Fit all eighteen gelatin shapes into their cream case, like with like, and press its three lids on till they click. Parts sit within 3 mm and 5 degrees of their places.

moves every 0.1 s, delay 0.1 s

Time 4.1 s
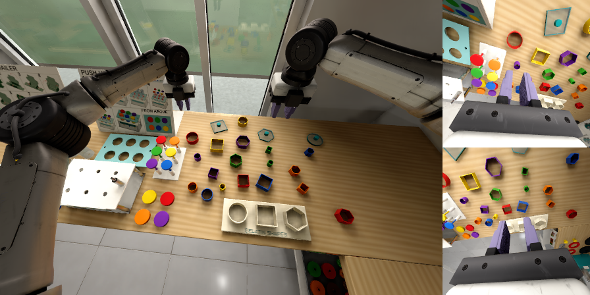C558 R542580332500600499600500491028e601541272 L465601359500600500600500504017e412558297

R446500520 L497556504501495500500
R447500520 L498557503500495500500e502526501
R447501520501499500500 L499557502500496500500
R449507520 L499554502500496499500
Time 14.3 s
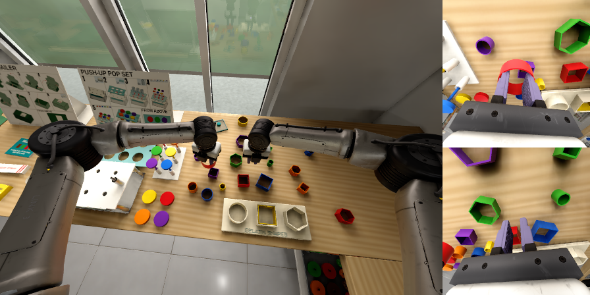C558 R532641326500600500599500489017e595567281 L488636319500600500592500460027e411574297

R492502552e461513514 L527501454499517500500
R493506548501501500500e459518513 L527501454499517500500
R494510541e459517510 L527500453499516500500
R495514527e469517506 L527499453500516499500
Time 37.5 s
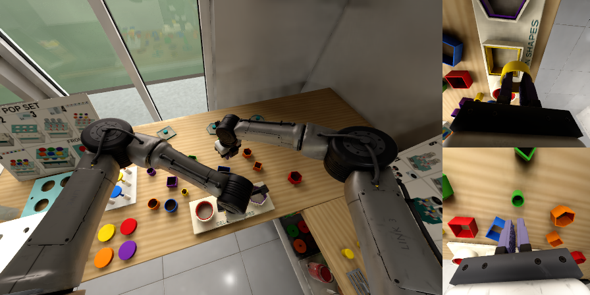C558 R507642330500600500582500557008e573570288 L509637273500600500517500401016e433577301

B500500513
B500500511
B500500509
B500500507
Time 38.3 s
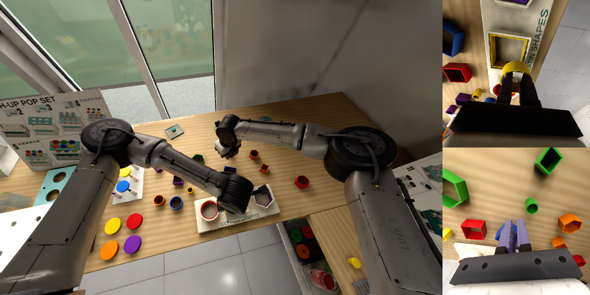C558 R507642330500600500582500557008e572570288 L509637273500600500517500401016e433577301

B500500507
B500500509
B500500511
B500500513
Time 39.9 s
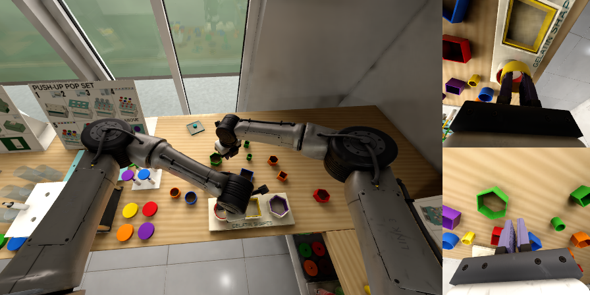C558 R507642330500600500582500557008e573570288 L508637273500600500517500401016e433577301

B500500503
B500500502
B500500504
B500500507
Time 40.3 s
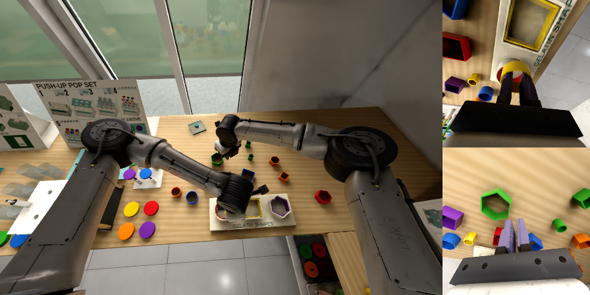C558 R507642330500600500582500557008e572570288 L509637273500600500517500401016e433577301

B500500511
B500500514
B500500516
B500500516
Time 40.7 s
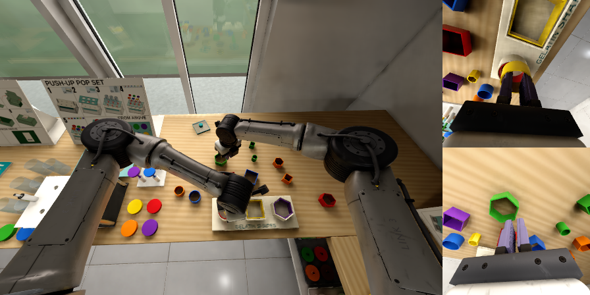C558 R507642330500600500582500557008e573570288 L509637273500600500517500401016e433577301

B500500515
B500500512
B500500508
B500500504
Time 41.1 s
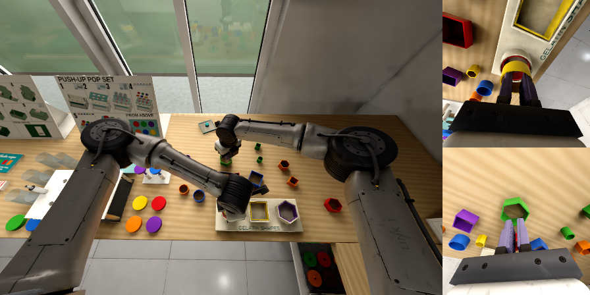C558 R507642330500600500582500557008e573570288 L508637273500600500517500401016e433577301

hold
hold
R499500501 L500502500
R499501502 L501505500
R499504502 L501506500
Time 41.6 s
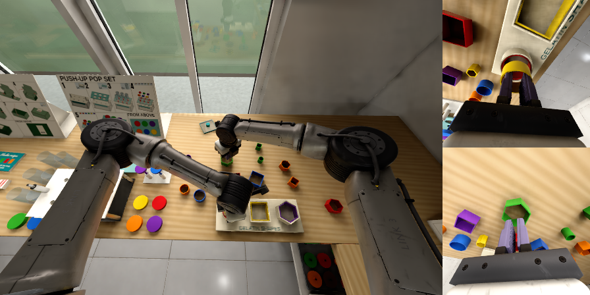C558 R507642330500600500582500557008e572570288 L509637273500600500517500401016e433577301

R500508501 L500507500
R500513500 L500512500
R500516500 L500516500
R500517499 L500518499
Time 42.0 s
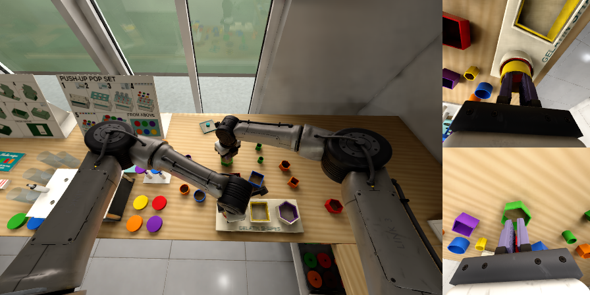C558 R506645330500600500582500557008e571572288 L509641273500600500517500401016e433579301

R500515499 L500517499
R500511500 L500512500
R500506501 L500506500
hold
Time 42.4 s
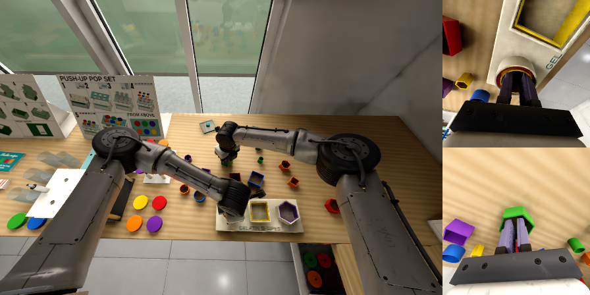C558 R506651330500600500582500557008e570576288 L509647273500600500517500401016e434584300

hold
R500500500500500500513 L500500500500500500493
hold
hold
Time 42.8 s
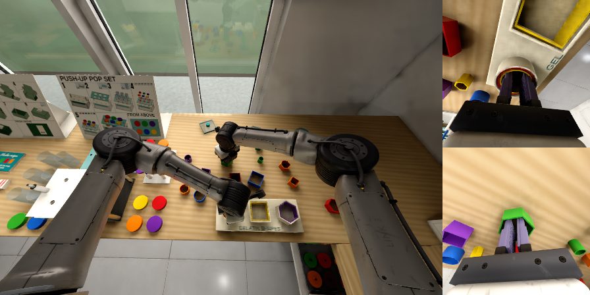C558 R506652330500600500582500557008e570577288 L509648273500600500517500401016e434584300

L500500500500500500504
hold
hold
R500498500
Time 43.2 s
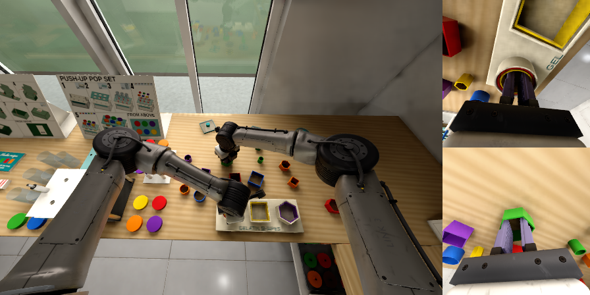C558 R506652330500600500582500557018e570577288 L509648273500600500517500401010e434584300

R500491500
R501481499
R504470497e508479500
R509464491500501500500e515474498
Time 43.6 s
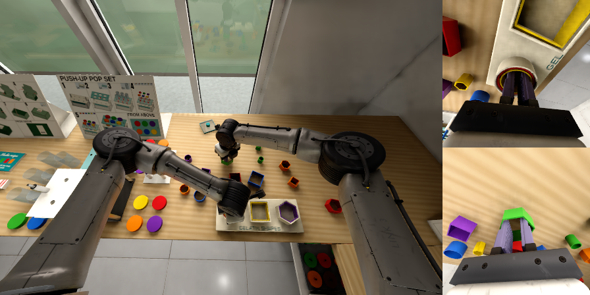C558 R507645330500600500582500557018e572572288 L509648273500600500517500401010e434584300

R519470480500502500500e529474493
R530481470
R536493463499502500500
R537497461499502500500
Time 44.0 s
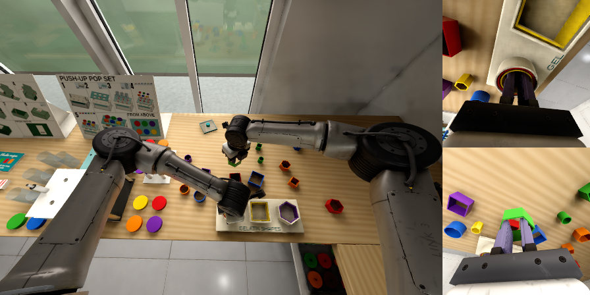C558 R516635321500600501583500555018e582564285 L509647273500600500517500401010e433584300

R536501461499502500500
R536500462500502500500e539493480
R537501461e540493477
R538501461499502500500e538495475 L500499500
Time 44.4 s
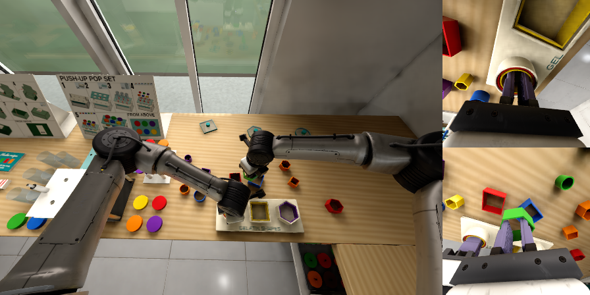C558 R531635305500600501585500553018e600561278 L509648273500600500517500401010e433584300

R537501461499502500500 L500492500
R536500461499502500500 L502484502500502500511
R536501461499502499500 L512483514500508500500
R537501463500502499500 L523487526500513500500
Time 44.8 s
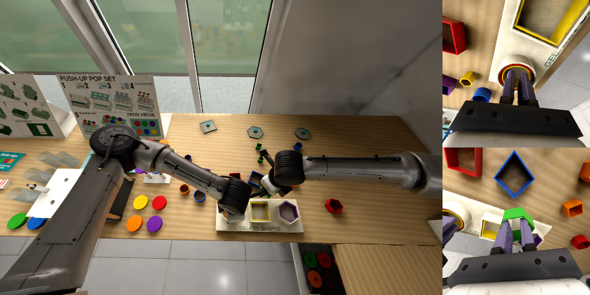C558 R546636288499600500586500550018e617560266 L509643274500600500514500401010e433582300

R534502466500502500500 L532492535500517500500
R530504470 L535497539500519500500
R521507478499501500500 L536500541500519500500
R512508486e509503486 L536501542501519500500e533499497
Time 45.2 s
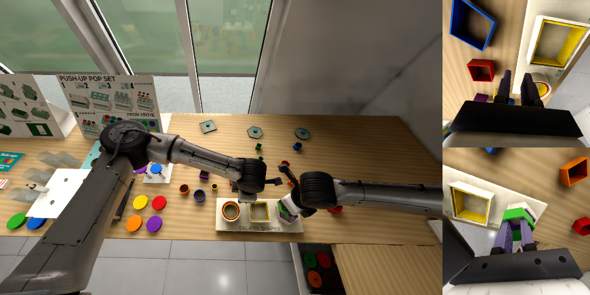C558 R559637275500600501588500548018e630562251 L523641289500600499490499401021e442578301

R505506494 L533505538501519500500e533501496
L529510533501519500500e529504495
L519514522500516500500
L510516512500513500500
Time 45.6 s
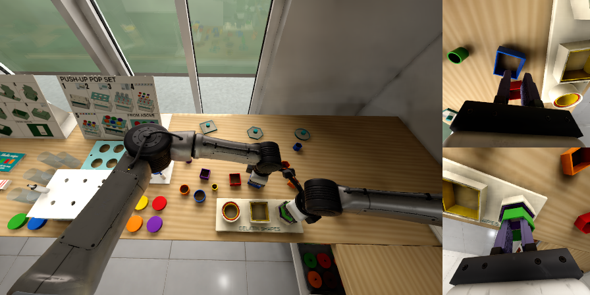C557 R561639272500600500588500548018e633563247 L536644304500600500463500407021e455579299

L503510504501507499500
L501504501501503499500
hold
hold
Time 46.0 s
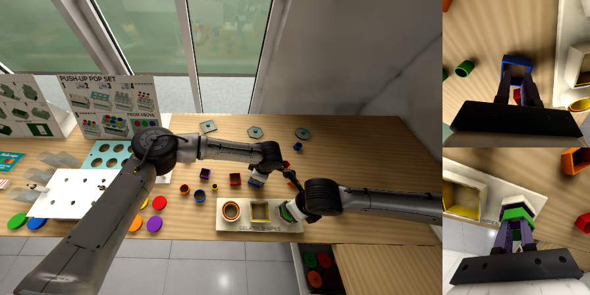C558 R561639272500600500588500548018e633563247 L537647306500600500455500411021e458582298

R500503500 L500503501
R500506500500501500500 L499505502
R500511500 L499507501
R500515500 L500508500
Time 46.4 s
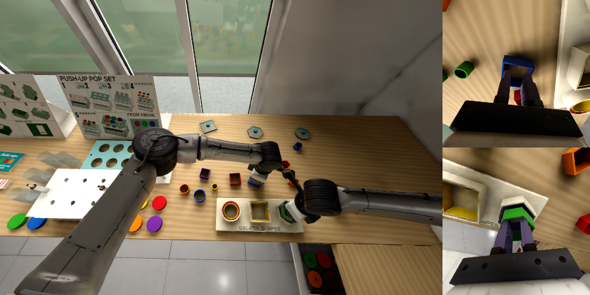C558 R561641272500600500588500547018e633564248 L537649306500600500455500411021e458583298

R500517500 L500509500
R500516500 L500508500
R500511500 L500505501
R500506500 L500503500
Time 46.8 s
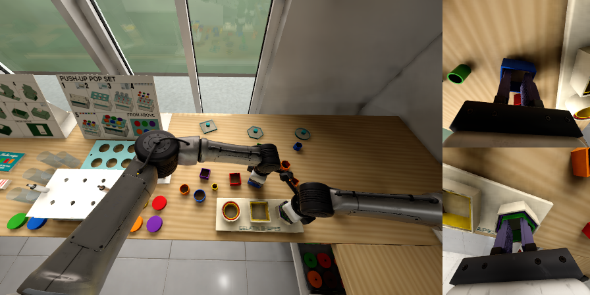C558 R561647272500600500588500547018e632567249 L537652306500600500455500411021e458585298

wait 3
R500500500500500500493 L500500500500500500513
hold
hold
R500500500500500500504
hold
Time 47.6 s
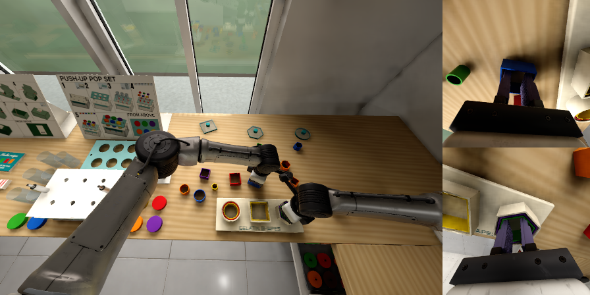C558 R561648272500600500588500547016e632568249 L537652306500600500455500411023e458585298

hold
hold
hold
R500495500 L500495500
R500487500 L500486500500499500500
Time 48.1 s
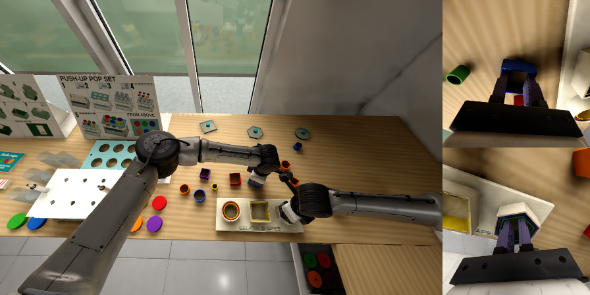C558 R561648272500600500588500547012e632568249 L537652306500600500455500411031e459585298

R509483501500498500488 L500475498500497500500
R524485503500496500500 L500466494500493500500e496479504
R538490504500494500500e520491464 L500467482500489500500e496478503
R546495505500493500500e522499457 L498476466500487500500e496484502
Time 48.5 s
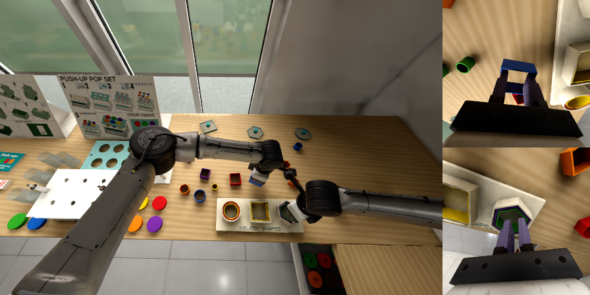C557 R566642273500600500587500550010e636565243 L537642305500600500459500409031e457579299

R549498505500492500500e521507454 L497486455499487500500e498491501
R551501505500492499500 L496496450499487501500e501498500
R551500505500492499500 L496500452500486501500e505501499
R551501506500492499500 L497503457500486500500e505502499
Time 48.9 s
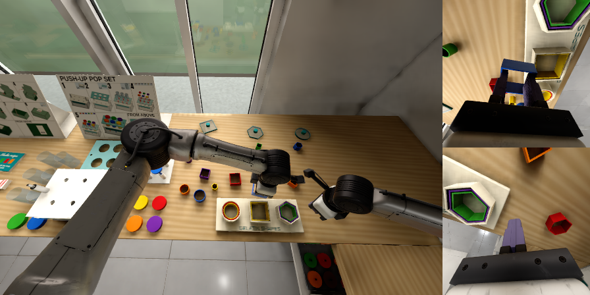C558 R588641275500600500580500560000e645567221 L536636286500600500480500402031e457575299

R548504506500492500500 L498506467499488500500
R542508505500491500500 L499508478499490500500
R531511504500492500500 L499508488500493500500
R518514502500494499500
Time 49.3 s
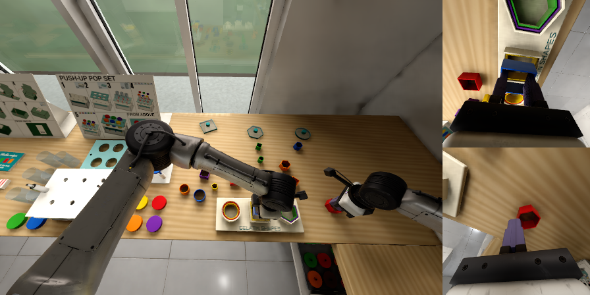C558 R605642277499600500573500568000e647568212 L535637274500600500495500400031e458576299

R507512501
hold
R500501501501499500500
hold
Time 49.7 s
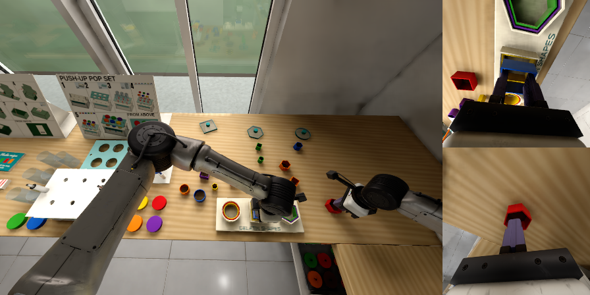C558 R610647277500600500569500572000e647569212 L535639273500600500498500400031e459577299

R500499500500500500500
R500500501 L500500500
R500500503500500500500
R500501503 L500501500
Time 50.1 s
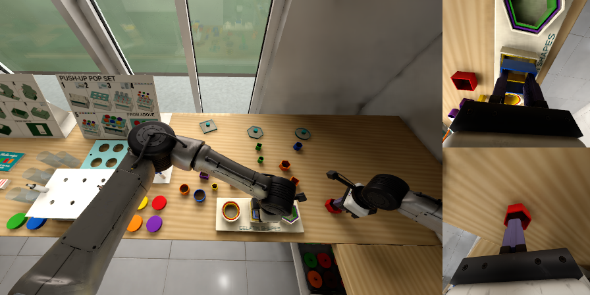C558 R610646278500600500569500572000e647569212 L535638273500600500498500400031e459577299

R500503501 L500504500
R500506500 L500509499
R500508500 L500513499
R500508500 L500516500
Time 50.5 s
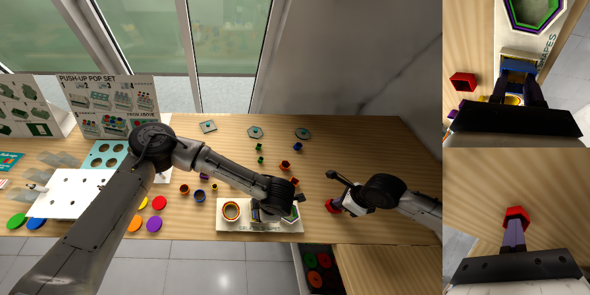C558 R610648278500600500569500573000e647570213 L535640273500600500498500400031e459578299

R500508500 L500517500
R500507500 L500514500
L500508500
R500502500 L500504500
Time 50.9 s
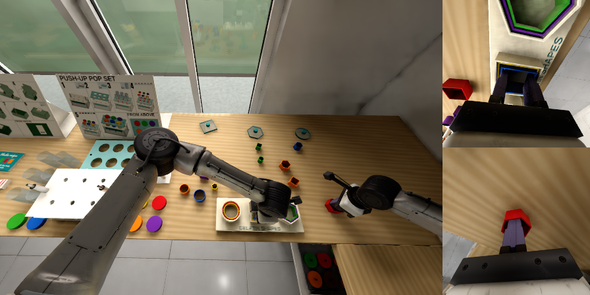C558 R610651278500600500569500573000e647570214 L535647273500600500498500400031e459582298

hold
hold
R500500500500500500513 L500500500500500500493
hold
hold
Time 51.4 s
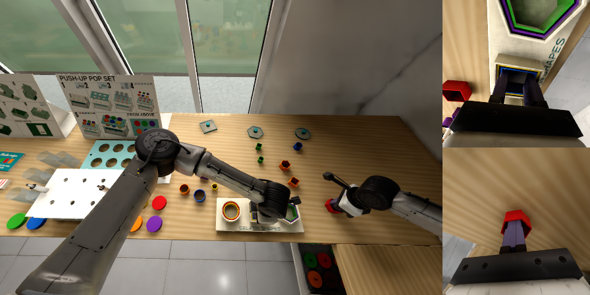C558 R610652278500600500569500573000e647570214 L535648273500600500498500400031e459583298

hold
hold
hold
R500498500 L500499500
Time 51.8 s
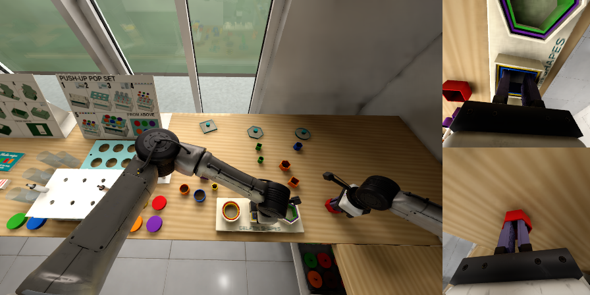C558 R610652278500600500569500573009e647570214 L535648273500600500498500400024e459583298

R500491500 L500491500
R499481500 L499484502500500500489
R495470499500503500500 L492483514500499500500
R487463498500505500500 L484487527500498500500
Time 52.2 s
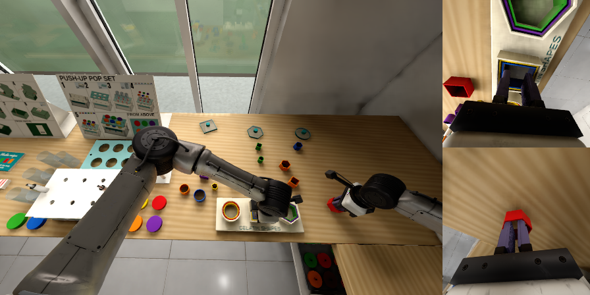C558 R610646278500600500569500572009e647570213 L534643273500600500498500400024e459581298

R471470497500507500500 L477492537
R455482495500508500500 L474497542500498500500
R446493494500508500500 L473500544500498500500e470495503
R445498493500508500500 L473501543500497500500e472494502
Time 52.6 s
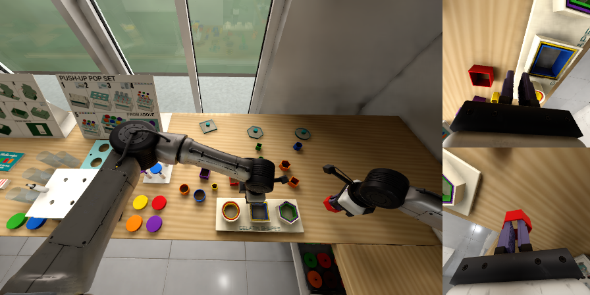C558 R593635276500600501577499564009e646567218 L524641291500600500501500400013e444578301

R445500493499508500500 L476505539
R446501493499508501500 L480510532500498500500
R449502493500508501500 L487514521500498501500
R456504493500508501500 L494514511
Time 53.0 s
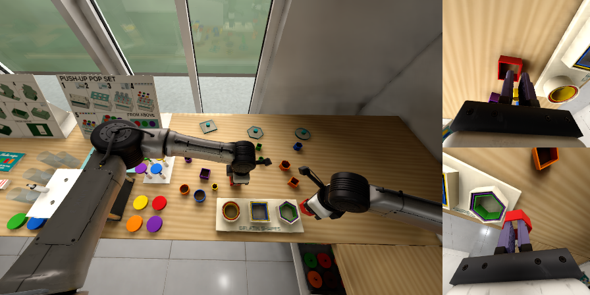C557 R571636274500600501584499554009e640567236 L515644305500600500504500400013e436579301

R468507495500507500500 L499509503
R480508498500505500500
R491506499 L500500500
hold
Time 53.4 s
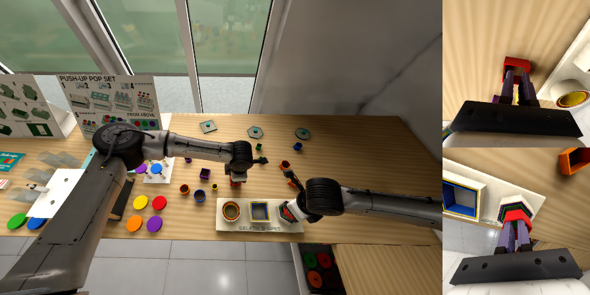C558 R561638272501600500588499548009e635568245 L515647306499600500504500400013e436580301

hold
hold
hold
R499502500e499497502 L499502501500499499500
R499506500 L499505501
